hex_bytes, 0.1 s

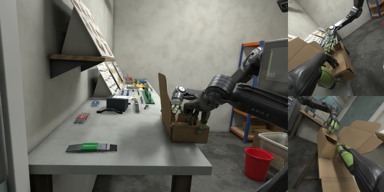R 173 295 870, -12 88 -46, -35 -47 -81, 30, tips 55 104 74, 27 144 97, 4 153 102, -18 144 98, -40 124 84. L 208 230 642, -3 97 23, 16 23 -96, 38, tips 15 -20 124, 24 -73 126, 6 -74 125, -10 -41 66, -21 -39 59. Base. Camera 1144, 1 19 98, 100 -5 0

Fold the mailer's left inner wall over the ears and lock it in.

800800800800800800A5280C7F97FE8008008008008008008008008008008008008008008008008008009BE800800800800800800800800800800800800800800800800800800
